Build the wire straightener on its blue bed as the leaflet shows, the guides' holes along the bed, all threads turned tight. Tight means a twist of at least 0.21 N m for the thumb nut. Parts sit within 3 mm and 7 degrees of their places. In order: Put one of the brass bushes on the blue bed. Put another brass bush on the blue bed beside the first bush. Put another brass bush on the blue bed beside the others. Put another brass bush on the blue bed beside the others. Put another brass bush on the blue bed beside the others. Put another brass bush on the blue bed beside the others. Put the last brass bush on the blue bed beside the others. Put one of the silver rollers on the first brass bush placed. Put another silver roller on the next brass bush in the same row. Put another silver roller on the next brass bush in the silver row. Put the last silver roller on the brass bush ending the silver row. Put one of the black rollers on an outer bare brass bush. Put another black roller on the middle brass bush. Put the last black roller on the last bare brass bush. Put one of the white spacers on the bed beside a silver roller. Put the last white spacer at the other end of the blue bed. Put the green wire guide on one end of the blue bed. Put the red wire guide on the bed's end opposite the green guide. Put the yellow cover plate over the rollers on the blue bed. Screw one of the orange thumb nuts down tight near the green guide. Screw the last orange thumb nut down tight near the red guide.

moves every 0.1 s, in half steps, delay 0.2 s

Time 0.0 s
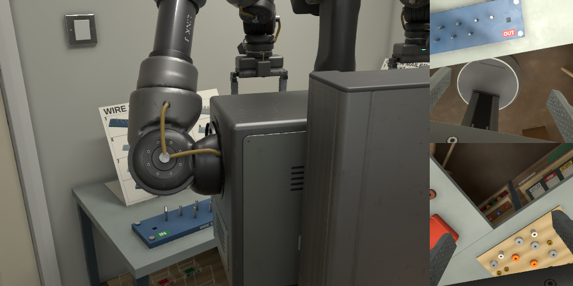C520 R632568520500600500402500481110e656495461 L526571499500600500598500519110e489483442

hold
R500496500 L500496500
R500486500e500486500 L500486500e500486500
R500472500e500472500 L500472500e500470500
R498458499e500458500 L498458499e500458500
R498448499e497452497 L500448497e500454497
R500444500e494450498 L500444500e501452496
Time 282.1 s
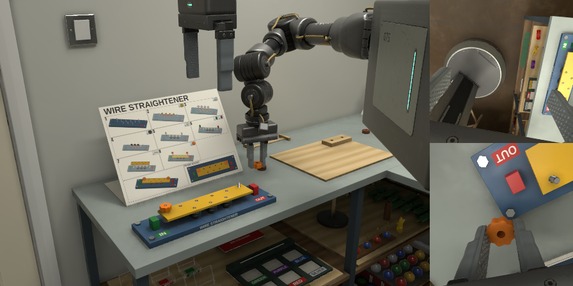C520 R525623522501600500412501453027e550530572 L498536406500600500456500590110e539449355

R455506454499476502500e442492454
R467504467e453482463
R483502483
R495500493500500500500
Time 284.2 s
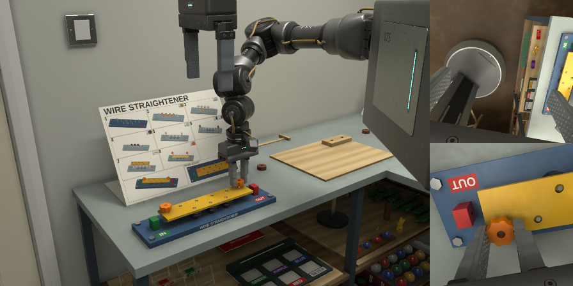C520 R514630512500600500413500451027e536533561 L498536406500600501456500590110e539449354

R502504501500618500500
R503504500500620500500
R503504500500620500500
R503504500500620500500
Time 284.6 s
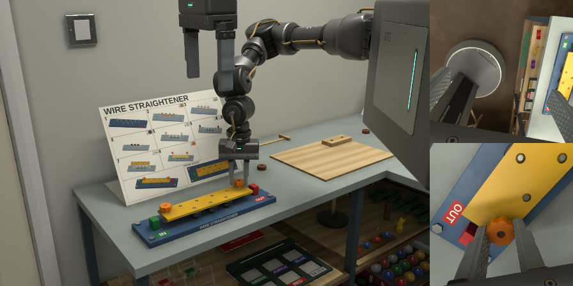C520 R514630512500600500404500527027e537534562 L498536405500600501456500590110e539449354

R503504500500618500500e502506501
R503504500500620500500
R501504498500620500500
R501504498500620500500
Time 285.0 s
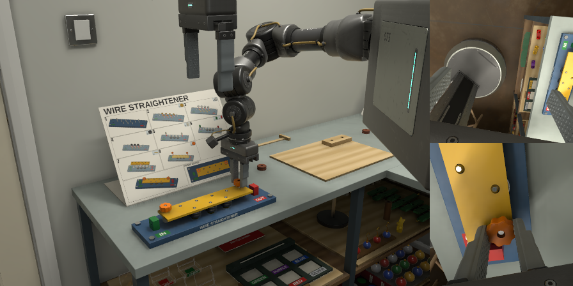C520 R514630512500600500455500589027e537536562 L498536405500600501456500590110e539449354

R501502498500620500500e502508501
R501502498500620500500
R501502498500618500500
R500502500500620500500e497496497
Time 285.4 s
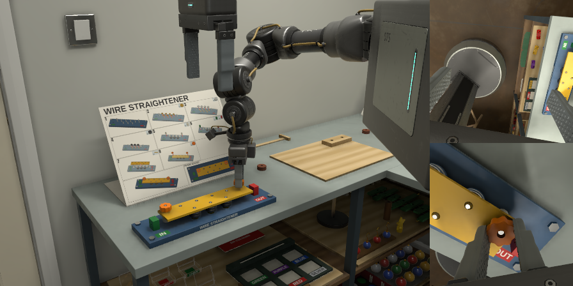C520 R514630512500600500535500594027e537537562 L498536406500600500456500590110e539449354

R500502500500620500500e494484498
R500502500500620500500
R500502500500618500500
R500502500500620500500e502504501
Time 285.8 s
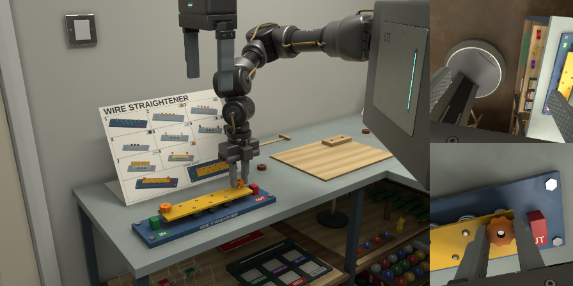C520 R514630511500600500593500537027e537536561 L498536405500600501456500590110e539449354

R500502500500620500500
R500502500500620500500
R500502500500618500500e502504501
R499502502500620500500e497488500
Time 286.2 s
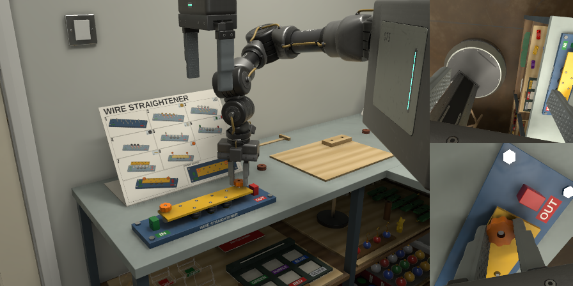C520 R514630511500600500590500456027e537537562 L498536406500600500456500590110e539449354

R499502502500620500500
R500502503500616500500e500496500
R502502501500602500500
R502502501500580500500
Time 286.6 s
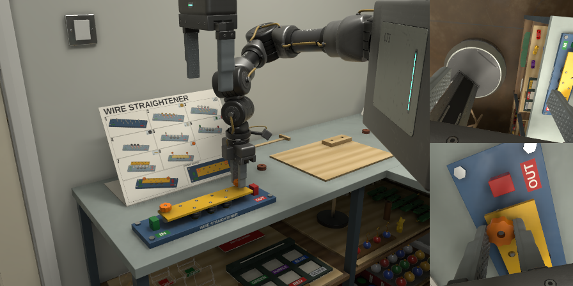C520 R514630512500600500529500404027e537536562 L498536405500600501456500590110e539450354

R502502501500548500500
hold
hold
hold
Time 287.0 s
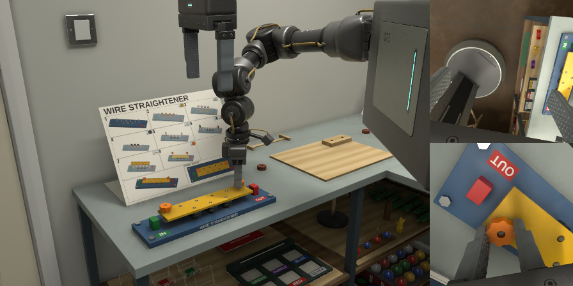C520 R514630512500600500491500400027e537537562 L498536406500600500456500590110e539449354

R500502500500498500511
hold
hold
hold
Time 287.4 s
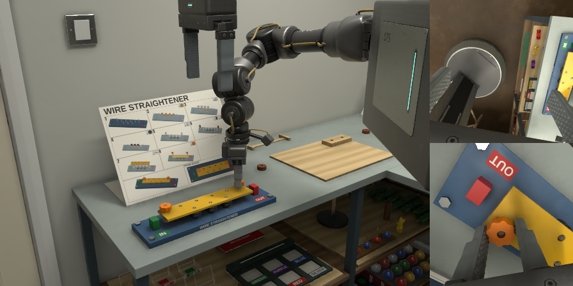C520 R514631512500600500491500400039e537537562 L498536406500600500456500590110e539449354

R500498500500476500500
R500498500500430500500
R500500500500396500500e495492496
R500500500500382500500
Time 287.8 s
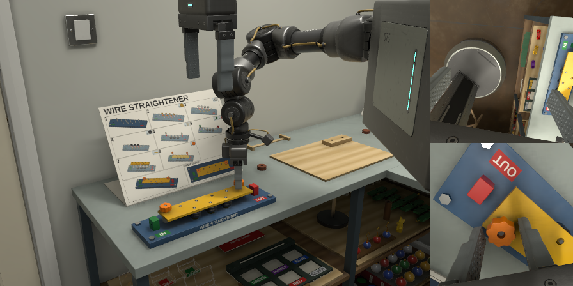C520 R514630512500600500512500401038e537537562 L498536406500600500456500590110e539449354

R500500500500382500500
R501500498500382500500e495492496
R501500498500382500500
R500498500500380500500
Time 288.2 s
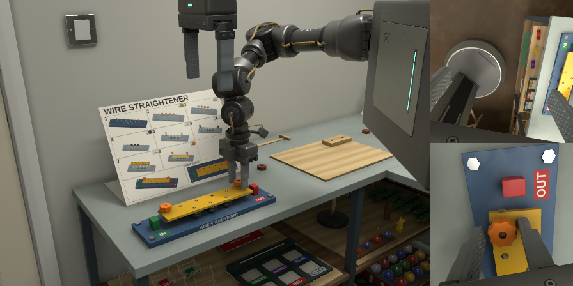C520 R514631512500600500581500441038e536535561 L498536406500600500456500590110e539449354

R502500501500382500500e497492497
R500500500500380500500
R500500500499380502500
R500498500500382500500e497492497
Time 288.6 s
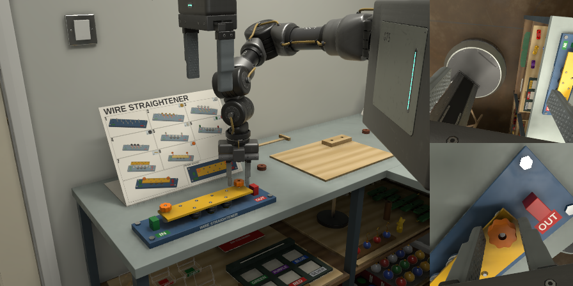C520 R514631512500600500598500521038e536534561 L498536406500600500456500590110e539449354

R500500500500382500500
R498500499500380500500
R500500500500380500500e499490502
R500500500500382500500
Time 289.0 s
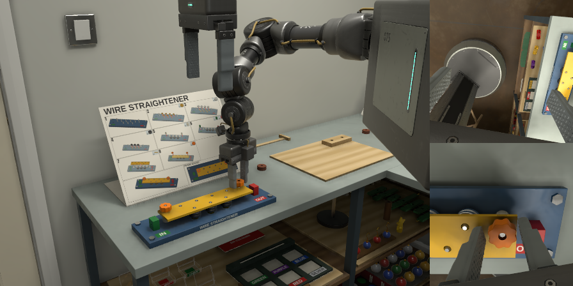C520 R514631512500600500550500587038e535533560 L498536406500600500456500590110e539449354

R500498500500380500500
R502500501500382500500e497488497
R500500500500380500500
R498500499499382502500
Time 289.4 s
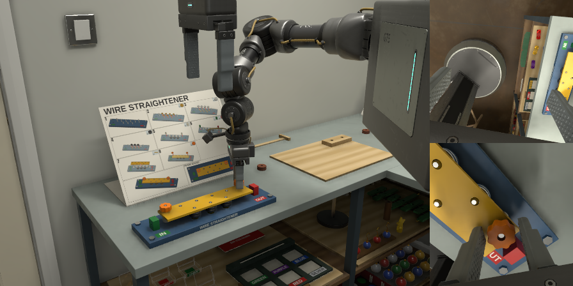C520 R514631512500600500469500595038e534531560 L498536406500600500456500590110e539450354

R500500500500382500500
R502500501500380500500e497490497 Le500498500
R501500498500382500500
R501498498500380500500
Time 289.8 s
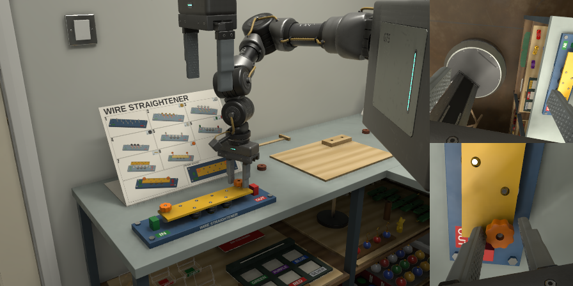C520 R514631512500600500409500541038e534529559 L498536406500600500456500590110e539449355

R500498500500382500500
R500500500500382500500e495488496
R500502500500402500500
R501502498500438500500
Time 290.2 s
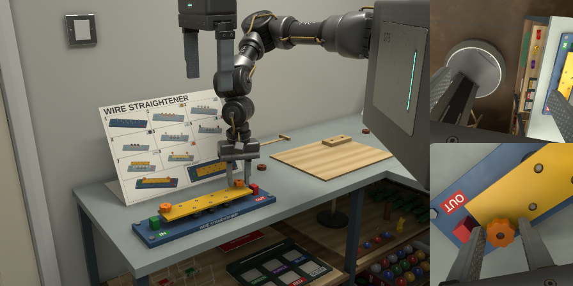C520 R514631512500600500408500460038e533527559 L498536406500600500456500590110e539449355

R503502500500474500500
R503500500500492500500
hold
hold
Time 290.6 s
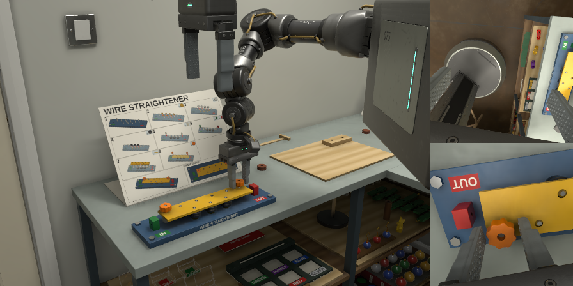C520 R514631512500600500423500436038e533527558 L498536406500600500456500590110e539449354

R500500500500500500479
hold
hold
hold
hold
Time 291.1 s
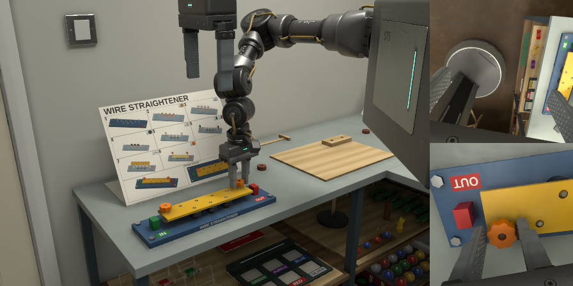C520 R514631512500600500424500436028e533527558 L498536406500600500456500590110e539449354

hold
R500500500500516500500
R500500500500544500500
R500500500500574500500
R500500500500598500500e500506503
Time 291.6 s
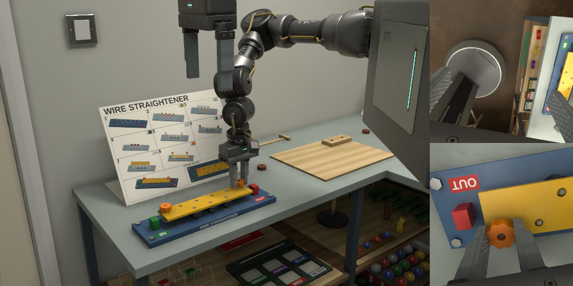C520 R514631512500600500416500446028e533527558 L498536406500600500456500590110e539449354

R500498500500612500500
R500498500500618500500
R502498501500620500500e503506503
R502498501500620500500
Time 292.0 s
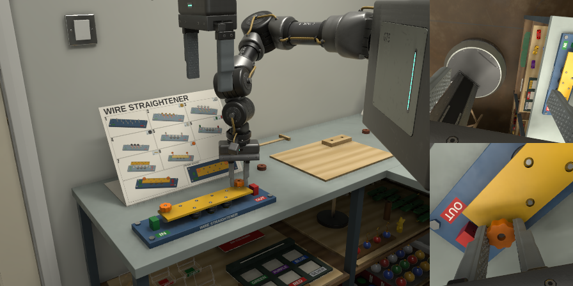C520 R514631512500600500401500517028e534529559 L498536406500600500456500590110e539449355

R502498501500618500500
R502498501500618500500
R502498501500618500500e502502501
R502498501500618500500
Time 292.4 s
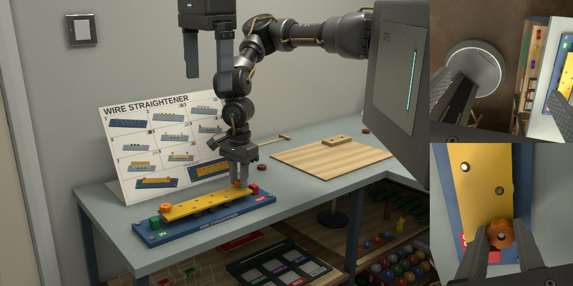C520 R514631512500600500447500585028e534531560 L498536406500600500456500590110e539449355

R500498500500618500500
R500498500500618500500
R500498500500618500500e503506503
R502498501500618500500
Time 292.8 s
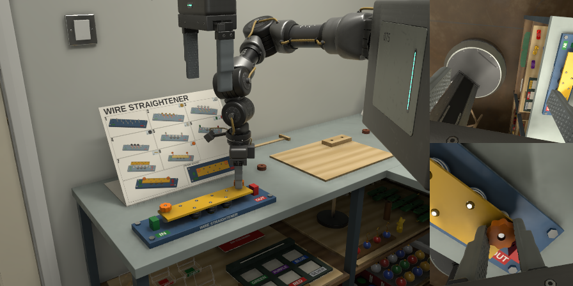C520 R514631512500600500526500597028e535532560 L498536406500600500456500590110e539449355

R502498501500618500500
R500498500500618500500e503506503
R500498500500618500500
R500498500500618500500
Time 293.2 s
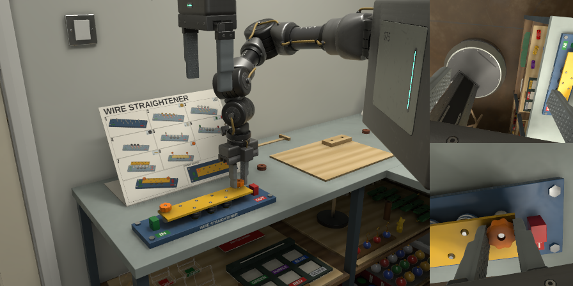C520 R514631512500600500589500546028e536534561 L498536406500600501456500590110e539449354

R500498500500618500500e500500500
R500498500500618500500
R500498500500620500500
R500498500500618500500
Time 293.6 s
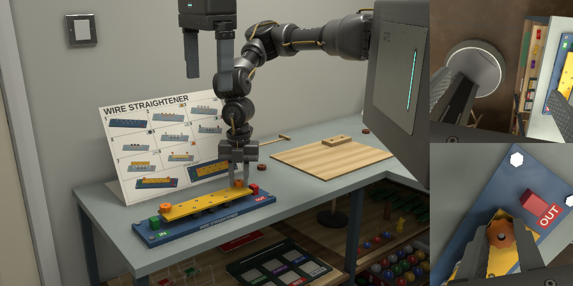C520 R514631512500600500594500465028e536535561 L498536406500600501456500590110e539449355

R500498500500620500500
R500498500500618500500e502502501
R500498500500610500500
R500498500500594500500
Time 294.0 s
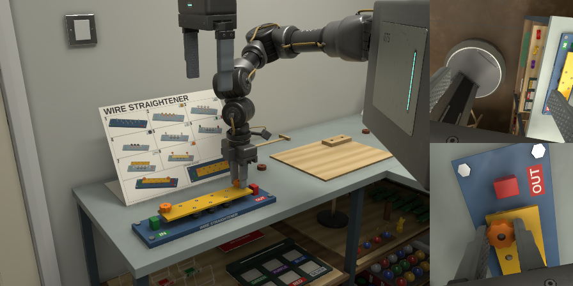C520 R514631512500600500538500408028e537537562 L498536406500600500456500590110e539449355

R500498500500564500500
R500496500500532500500
hold
hold
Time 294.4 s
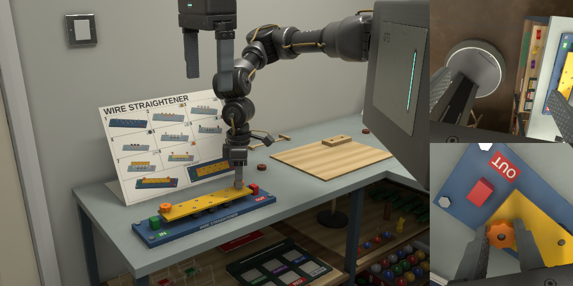C520 R514631512500600500491500400028e537537562 L498536406500600500456500590110e539449355

hold
R500496500500500500511
hold
hold
hold
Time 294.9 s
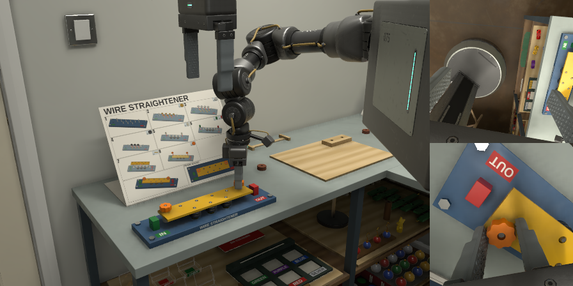C520 R514631512500600500490500400038e537537562 L498536406500600500456500590110e539449355

R500502500500474500500
R500502500500430500500
R502500501500396500500e497490497
R503500500500382500500
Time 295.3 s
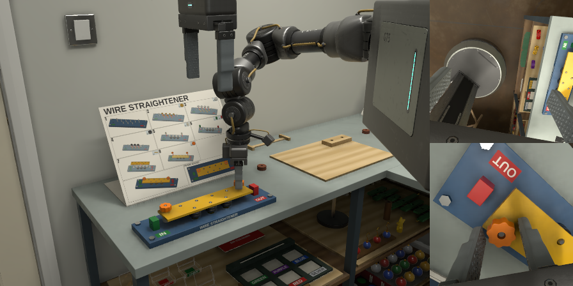C520 R514631512500600500511500401039e537537562 L498536406500600500456500590110e539449355

R501498498500380500500
R501500498500380500500
R500500500500380500500e495492496
R500500500500382500500
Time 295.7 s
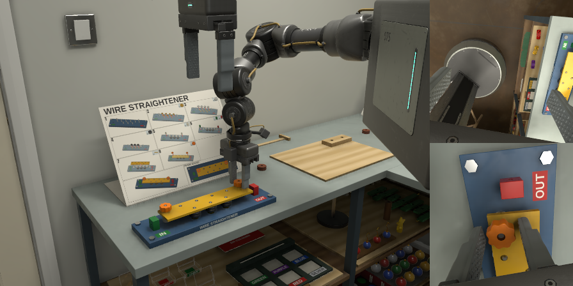C520 R514631512500600500581500441039e537536562 L498536406500600500456500590110e539449355

R498498499500380500500
R500500500500382500500e495490496
R500500500500382500500
R500498500500382500500
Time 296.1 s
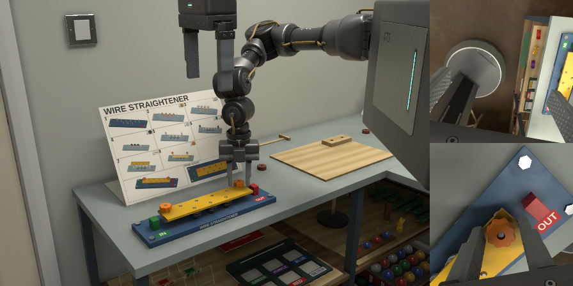C520 R514631512500600500598500521039e536534561 L498536406500600500456500590110e539449355

R500500500500380500500
R500500500500382500500e495490496
R500500500500382500500
R500498500499382502500
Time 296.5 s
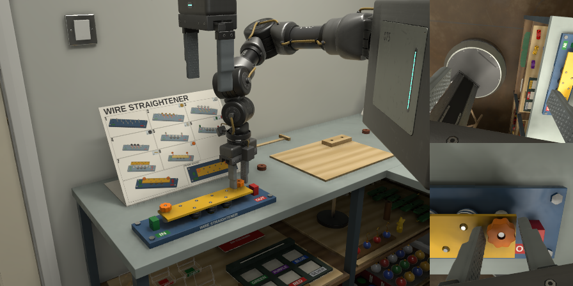C520 R514631512500600500550500586039e535533560 L498536406500600500456500590110e539449355

R500498500499380502500e500490500
R502500501500382500500
R501500498500382500500
R500500500500382500500
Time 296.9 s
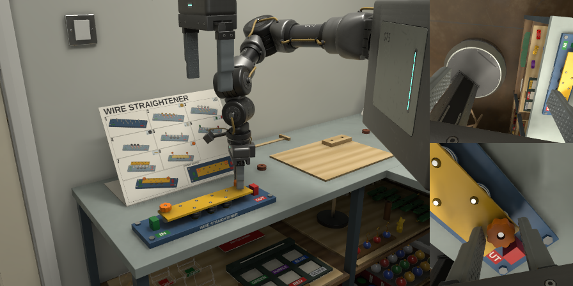C520 R514631512500600500470500595039e535531560 L498536406500600500456500590110e539449355

R500500500500380500500e497488495
R500500500500380500500
R500498500500380500500
R500498500500382500500
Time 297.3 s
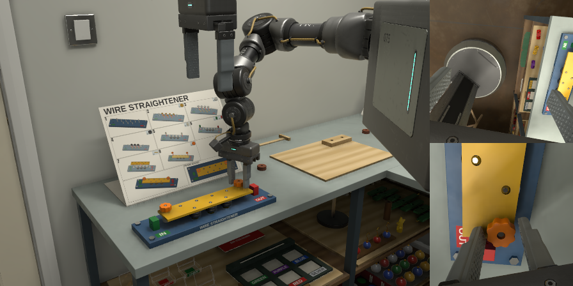C520 R514631512500600500409500541039e534529559 L498536406500600500456500590110e539450355

R500500500500382500500e494490495
R500500500500380500500
R500500500500402500500
R500502500500440500500
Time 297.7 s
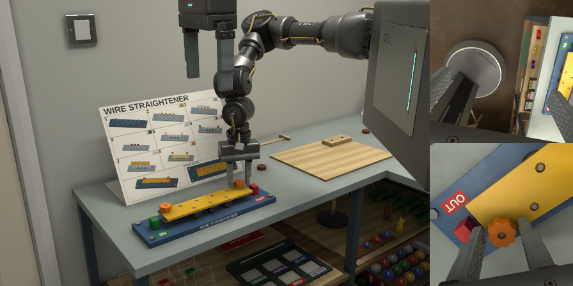C520 R514631512500600500408500460039e533527558 L498536406500600500456500590110e539449355

R500502500500474500500
R500502500500492500500
hold
hold
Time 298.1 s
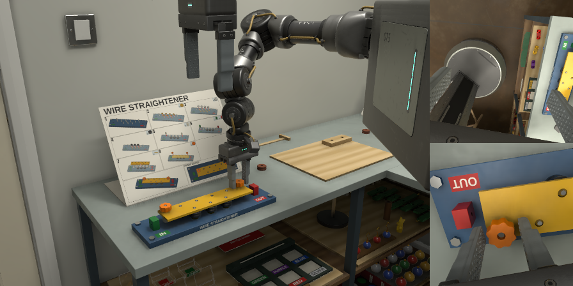C520 R514631512500600500423500436039e533527558 L498536406500600500456500590110e539449355

R500498500500500500479
hold
hold
hold
R501500498500516500500
